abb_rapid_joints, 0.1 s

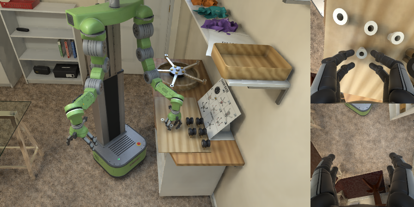R joints 52 -22 79 53 124 142 41, 326 -512 975, 0 0 -100, 86 52 0, 126, tips 18 -74 147, 18 74 147, -18 74 147, -18 -74 147. L joints -14 12 14 70 140 118 36, 518 89 820, 0 0 -100, 46 89 0, 37, tips 19 27 146, 18 -26 147, -18 -27 146, -18 26 146. Torso joints 787. Base. Camera 1109 -855 1978, -48 59 -65, 73 68 7
T_ROB_R: MoveAbsJ [52.1,-21.6,78.6,53.1,124.2,142.4,40.9], vmax, fine, tool0;
T_ROB_R: g_MoveTo 126.1;
T_ROB_R: Set_thumb [18.4,-73.8,146.7];
T_ROB_R: Set_index [18.4,73.7,146.7];
T_ROB_R: Set_middle [-18.4,73.7,146.7];
T_ROB_R: Set_ring [-18.4,-73.7,146.7];
T_ROB_L: MoveAbsJ [-13.7,12.1,14.1,70.1,140.2,118.5,36.3], vmax, fine, tool0;
T_ROB_L: g_MoveTo 37.1;
T_ROB_L: Set_thumb [18.7,26.6,146.4];
T_ROB_L: Set_index [18.4,-26.5,146.7];
T_ROB_L: Set_middle [-18.4,-26.6,146.3];
T_ROB_L: Set_ring [-18.4,26.2,146.4];
Set_torso [787.4];
Set_base [0.0,0.0,0.0];

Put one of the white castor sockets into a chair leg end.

T_ROB_L: MoveAbsJ [-13.8,12.5,13.9,69.7,140.4,118.1,36.6], vmax, fine, tool0;
T_ROB_L: Set_thumb [18.7,26.7,146.4];
T_ROB_L: Set_index [18.4,-26.6,146.7];
T_ROB_L: Set_middle [-18.4,-26.7,146.3];
T_ROB_L: Set_ring [-18.4,26.1,146.3];
